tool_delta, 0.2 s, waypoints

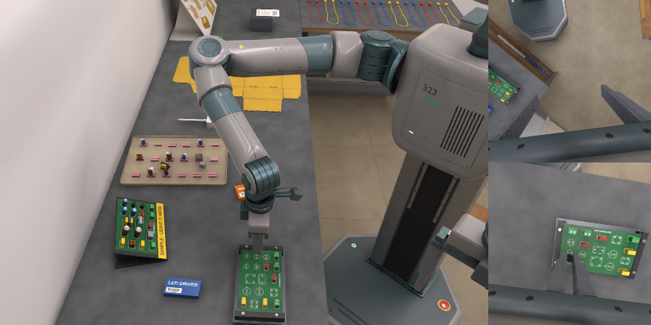R 41 919 664, 0 100 0, -6 0 -100, 12. L 349 630 337, 0 100 0, 73 0 -69, 128. Base. Camera 992, 0 68 73, 100 -1 0

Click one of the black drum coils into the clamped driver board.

R500500520499500499488 L500500500 B500500500
